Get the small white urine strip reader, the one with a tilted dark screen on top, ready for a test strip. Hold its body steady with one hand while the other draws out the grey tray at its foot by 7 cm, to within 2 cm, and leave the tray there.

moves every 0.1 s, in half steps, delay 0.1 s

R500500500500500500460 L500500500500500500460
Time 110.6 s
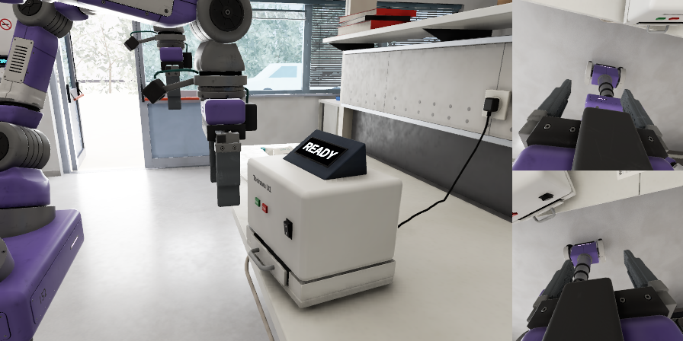C515 R488541374500600500520500402094e417474352 L451521471500600500520500402094e377467480

R506498506503500498460 L502504495502502499460
R517494514506500494460 L504512486505506497460
R537488530512500489460 L507526471510516494500
R558482550522500481460 L511540453516524491500
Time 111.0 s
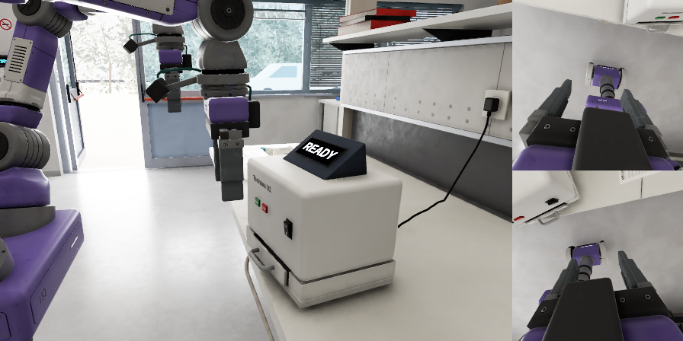C515 R492539378505600505520504402060e418475352 L452524468502600504514504401079e377467479

R571478561526500477460 L514548442517528490460
R574476564528500476460 L514550439519530489460
R575478566528500476467 L514552439521530488468
R576484563528500476500 L515550441519530489500
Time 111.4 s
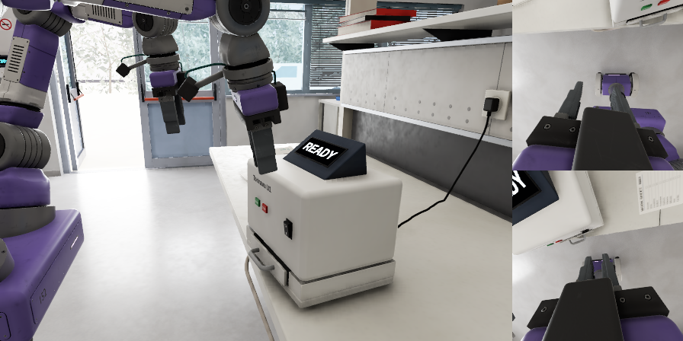C515 R507534391521595524522520404004e424478354 L455535455512598517493518402054e380466475

R576492563528500476500 L518550442519530489500
R576504563528500476500 L520552441519530489500
R565520555528500476500 L520554441519530489500
R547536540524500477500 L521552443519530489500
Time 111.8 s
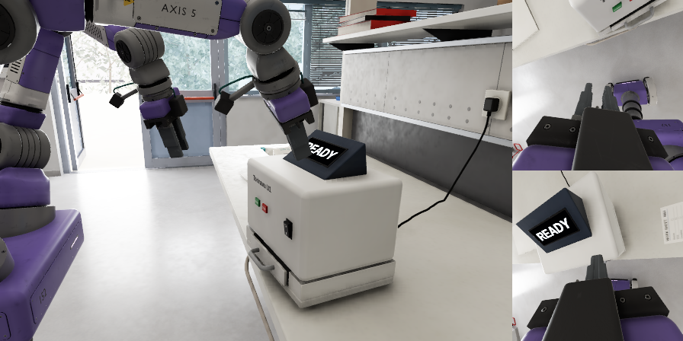C515 R524536406539581544527536411000e431483355 L460548441527592528471536411022e387467468

R527538524518502483500 L522552444519530489500
R513530511512502489500 L525554445518530488500
R503518505505500493500 L528556448518530488500
R500508500 L530558451521530488500
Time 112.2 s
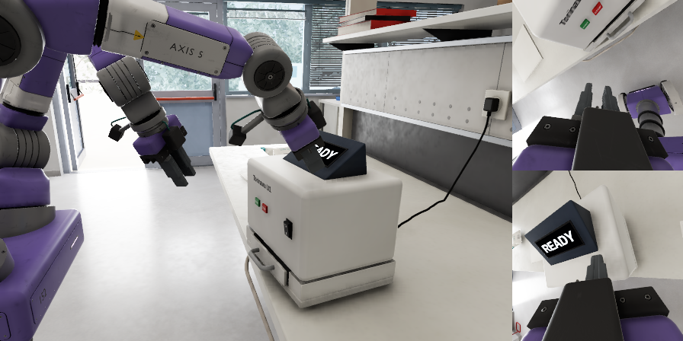C515 R527542408544575549530540413000e432485352 L464558431539586533458549424022e397470458

R499500498502500499500 L534558454521530488500
L538558456519530489500
R500500500 L540558462519530489500
L544560469519530489500
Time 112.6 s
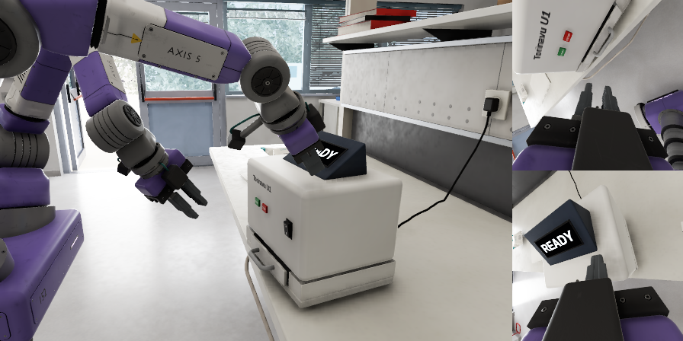C515 R527542408545574550530540413000e432485352 L472571421554577535447563443022e406477445

L551560476518530488500
L557560487518530488500
L555554497519528489500
L552544503517524490500
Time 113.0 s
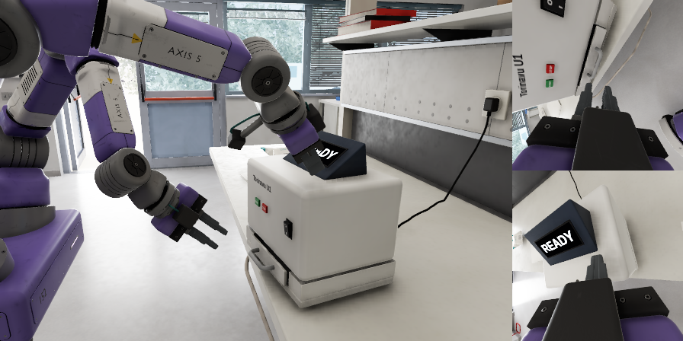C515 R527542408545574550530540413000e432485352 L485585418568566532442575468022e415486435

L541532507511520491500
L527520508508512493500
L516510507505506497500
L506502503
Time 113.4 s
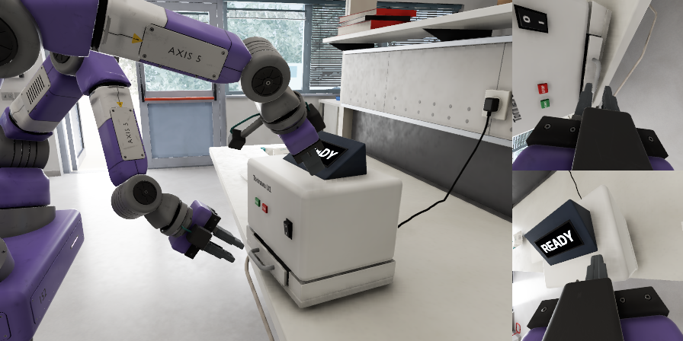C515 R527542408545574550530540413000e432485352 L490589419573562530443579477022e419491433

hold
hold
R500504500
R500516500
R500526500
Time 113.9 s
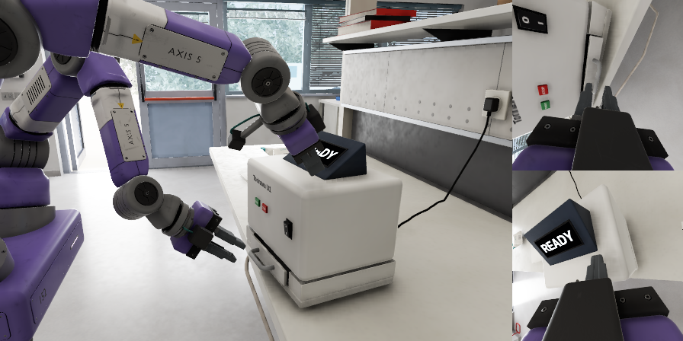C515 R527543408545574550530540413000e432486352 L490589419573562530443579477022e419491433

R500526500
R500520500
R500514500
hold
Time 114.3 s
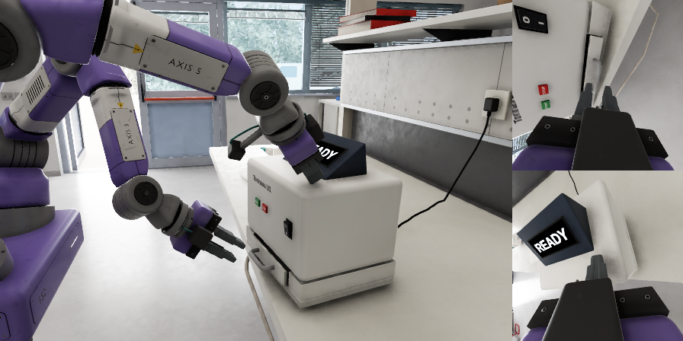C515 R527546408546573550530540414000e433486351 L490589419573561530443579477022e419491433

hold
R500516500 L512510505
R500518500 L524518510
R500520500 L534528516
L542534518
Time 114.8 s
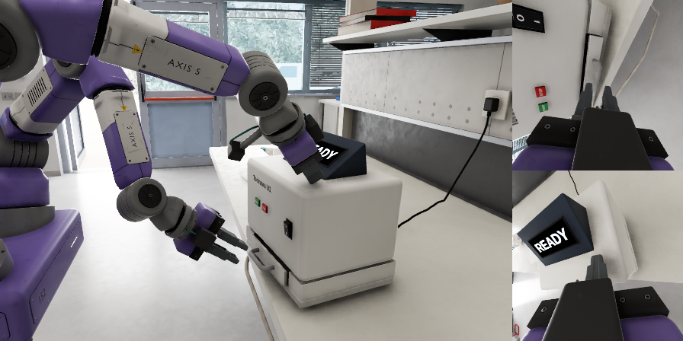C515 R527546408546573550530540414000e433486351 L493592420573561530443579477022e422495433

L539534517498502501500
L533526514
L521518509
L514512504
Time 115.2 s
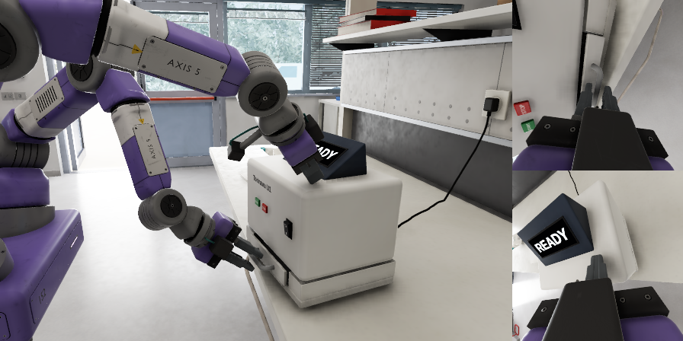C515 R527546408546573550530540414000e432486351 L501598424573562529442579477022e426500434

hold
hold
L503500501500500500478
hold
hold
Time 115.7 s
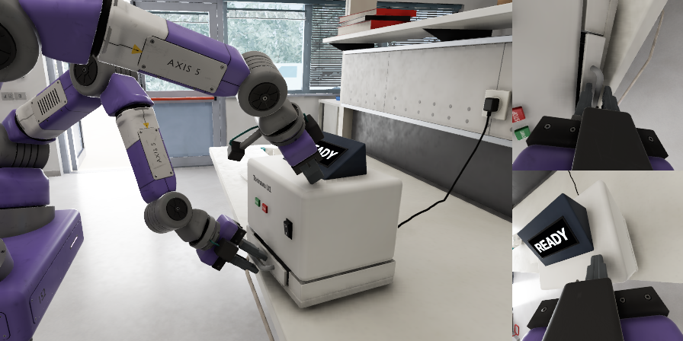C515 R527546408546573550530540414000e432486351 L502599424573562529443579477022e426501434

hold
L500502500
hold
hold
hold
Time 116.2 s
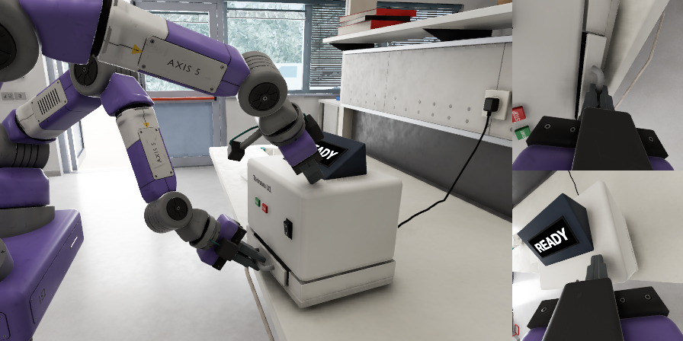C515 R527546408546573550530541414000e432486351 L502599424573562529443579476009e426501434

L497502499
L492502498
L483502494
L476502490
L470502487
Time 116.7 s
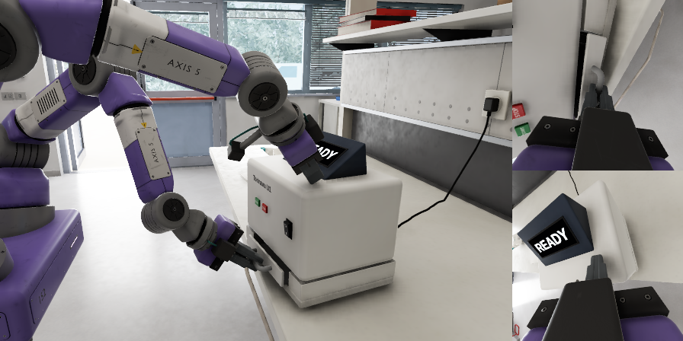C515 R527546408546573550530541414000e432486351 L499599423573562529443579476009e425500433

L465502487
L464502485
L464502485
L467502486
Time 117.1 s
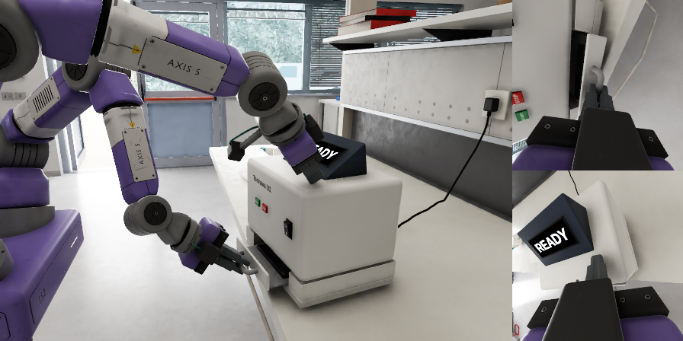C515 R527546408546573550530541414000e432486351 L491599420573562529443579476009e423498431

L472502490
L480502493
L489502497
hold
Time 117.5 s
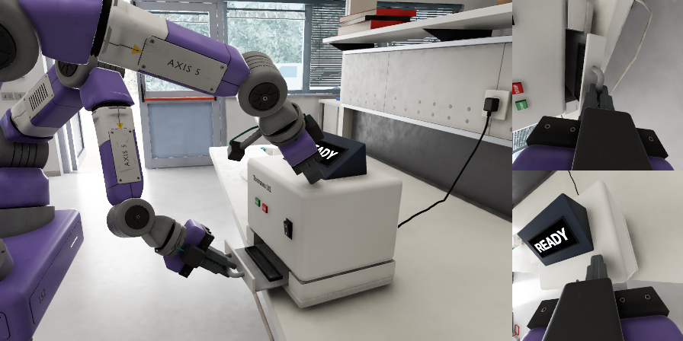C515 R527546408546573550530541414000e432486351 L486599418573562529443579476009e422497429

L500502500
hold
hold
L500502500503500501513
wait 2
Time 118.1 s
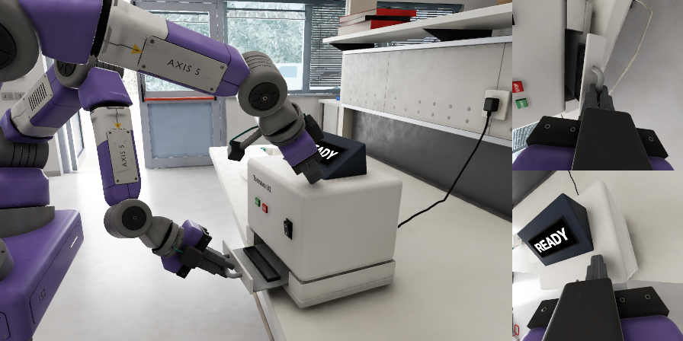C515 R527546408546573550530540414000e432486351 L485599417574561529443579477009e422497429

hold
hold
hold
L500498500
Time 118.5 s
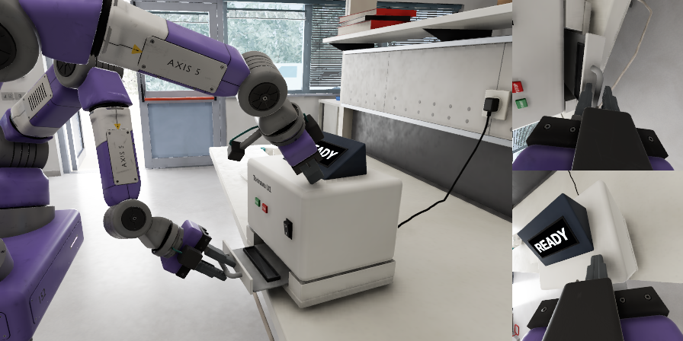C515 R527546408546573550530540414000e432486351 L485599417573561529443579477022e422497429

L495494498
R500516500 L487486493
R500508500 L477474488
R498490497 L469462485500500500540
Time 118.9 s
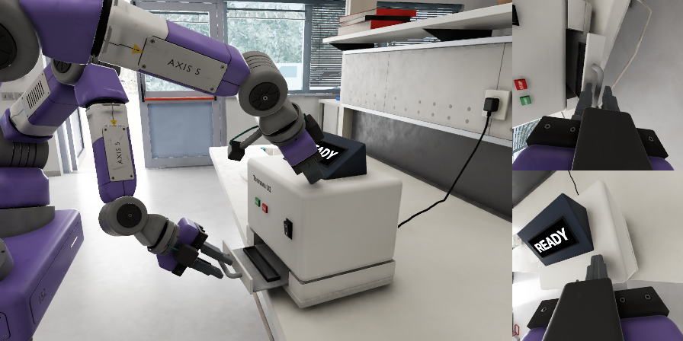C515 R527546408545574550530541414000e432486351 L482596416573561529443579477022e419494429

R493466492 L464452485500500500540
R489442488500500500540 L464446485500500500540
R485438485500500500540 L468440488500500500540
R484442484500500500540 L476438490500500500540
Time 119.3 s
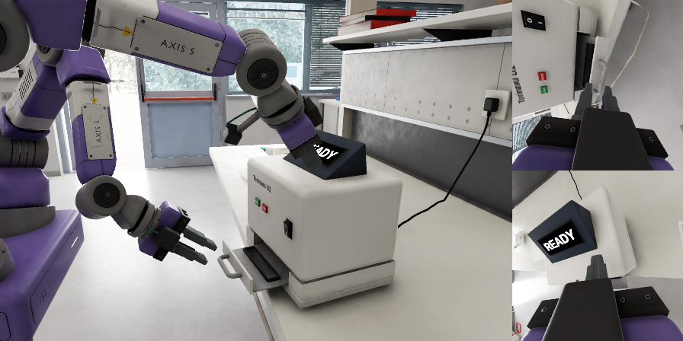C515 R525536405545574550530540413000e429483351 L474584413573561529443579477036e412485431

R484446484500500500540 L485436494500500500540
R487454484500500500540 L491444496500500500540
R490468487500498500540 L494462497500500500532
R495486491500500500540 L497480499
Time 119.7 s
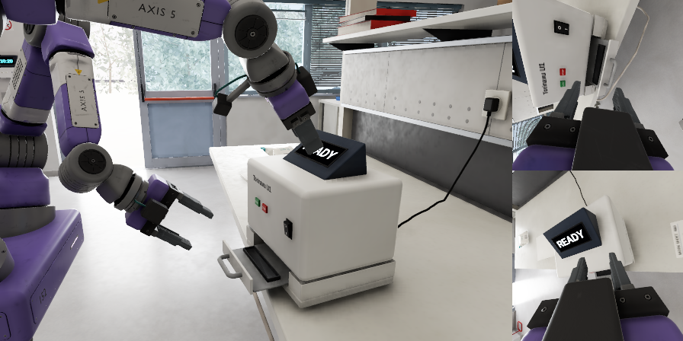C515 R521526402545574550530540414056e424480350 L472572412574561529443579477066e405478436

R501496497500500500538
R500500500
hold
hold
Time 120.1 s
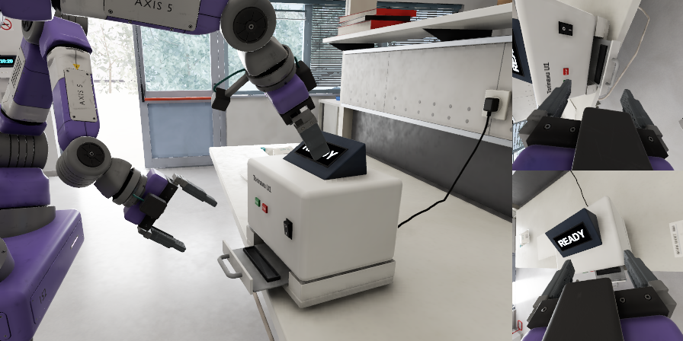C515 R521526402545574550530540414094e424479350 L472571412574561529443579477094e404477436

hold
hold
hold
hold
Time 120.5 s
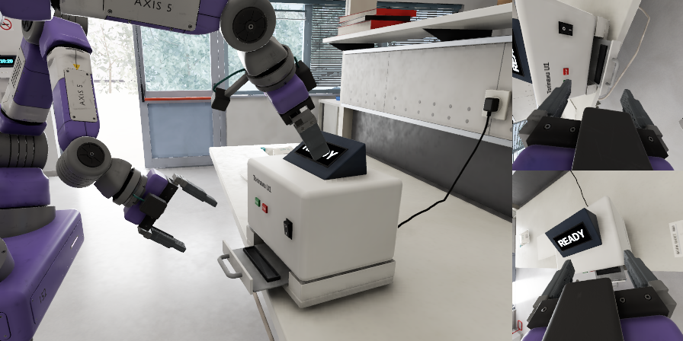C515 R521526402545574550530540414094e424479350 L472571412574561529443579477094e404477436

hold
hold
hold
hold
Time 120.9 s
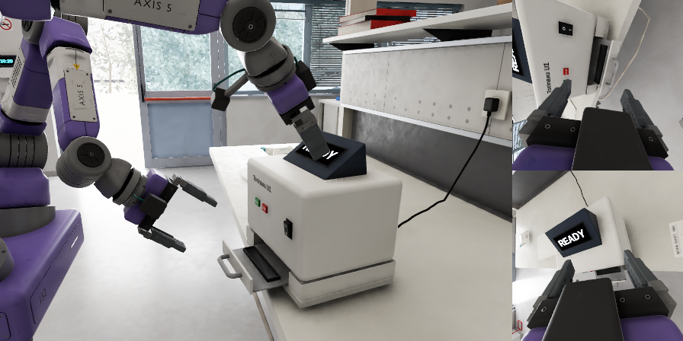C515 R521526402545574550530540414094e424479350 L472571412574561529443579477094e404477436

done
